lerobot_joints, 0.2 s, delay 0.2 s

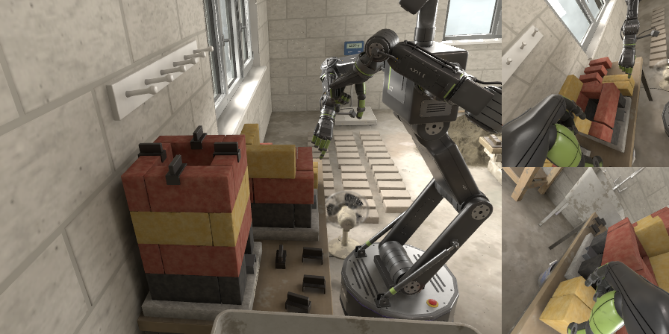R joints 68 54 -101 129 41 -40 8, 352 -92 153, 26 -4 -96, 20 98 1, 44, tips 15 7 125, 15 87 126, 6 43 74, -10 40 66, -21 39 60. L joints 101 84 -70 115 118 -82 -18, 361 302 460, 1 0 -100, -56 83 -1, 44, tips 15 -6 124, 15 -87 126, 6 -43 74, -10 -40 66, -21 -39 60. Torso joints 460. Base. Camera 658 1339 813, 0 -90 -44, -100 4 -7
{"right_j1.pos": 68.3, "right_j2.pos": 54.2, "right_j3.pos": -101.0, "right_j4.pos": 129.4, "right_j5.pos": 40.6, "right_j6.pos": -40.2, "right_j7.pos": 8.0, "right_grip.pos": 46, "right_thumb_x.pos": 15.4, "right_thumb_y.pos": 6.5, "right_thumb_z.pos": 124.6, "right_index_x.pos": 15.2, "right_index_y.pos": 87.0, "right_index_z.pos": 125.6, "right_middle_x.pos": 6.3, "right_middle_y.pos": 43.5, "right_middle_z.pos": 74.0, "right_ring_x.pos": -9.6, "right_ring_y.pos": 40.4, "right_ring_z.pos": 65.8, "right_little_x.pos": -21.1, "right_little_y.pos": 38.8, "right_little_z.pos": 59.7, "left_j1.pos": 101.0, "left_j2.pos": 83.7, "left_j3.pos": -69.6, "left_j4.pos": 115.5, "left_j5.pos": 117.5, "left_j6.pos": -81.6, "left_j7.pos": -18.0, "left_grip.pos": 46, "left_thumb_x.pos": 14.7, "left_thumb_y.pos": -6.3, "left_thumb_z.pos": 124.3, "left_index_x.pos": 15.1, "left_index_y.pos": -86.8, "left_index_z.pos": 125.6, "left_middle_x.pos": 6.4, "left_middle_y.pos": -43.4, "left_middle_z.pos": 73.8, "left_ring_x.pos": -9.8, "left_ring_y.pos": -40.1, "left_ring_z.pos": 66.0, "left_little_x.pos": -21.2, "left_little_y.pos": -39.1, "left_little_z.pos": 59.6, "t1.pos": 460.1, "forward.pos": 0.0, "left.pos": 0.0, "turn_left.pos": 0.0}

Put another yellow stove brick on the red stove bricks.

{"right_j1.pos": 66.3, "right_j2.pos": 53.9, "right_j3.pos": -101.2, "right_j4.pos": 128.0, "right_j5.pos": 38.5, "right_j6.pos": -39.1, "right_j7.pos": 8.2, "right_grip.pos": 46, "right_thumb_x.pos": 15.4, "right_thumb_y.pos": 6.0, "right_thumb_z.pos": 124.2, "right_index_x.pos": 15.3, "right_index_y.pos": 86.8, "right_index_z.pos": 125.7, "right_middle_x.pos": 6.3, "right_middle_y.pos": 43.3, "right_middle_z.pos": 73.7, "right_ring_x.pos": -9.6, "right_ring_y.pos": 40.5, "right_ring_z.pos": 65.5, "right_little_x.pos": -20.9, "right_little_y.pos": 38.7, "right_little_z.pos": 59.7, "left_j1.pos": 101.0, "left_j2.pos": 83.7, "left_j3.pos": -69.6, "left_j4.pos": 115.6, "left_j5.pos": 117.5, "left_j6.pos": -81.5, "left_j7.pos": -18.0, "left_grip.pos": 46, "left_thumb_x.pos": 14.7, "left_thumb_y.pos": -6.1, "left_thumb_z.pos": 124.6, "left_index_x.pos": 15.8, "left_index_y.pos": -87.3, "left_index_z.pos": 125.5, "left_middle_x.pos": 6.4, "left_middle_y.pos": -43.4, "left_middle_z.pos": 73.9, "left_ring_x.pos": -9.8, "left_ring_y.pos": -40.1, "left_ring_z.pos": 65.7, "left_little_x.pos": -21.0, "left_little_y.pos": -39.0, "left_little_z.pos": 59.7, "t1.pos": 460.2, "forward.pos": 0.1, "left.pos": 0.2, "turn_left.pos": 0.0}
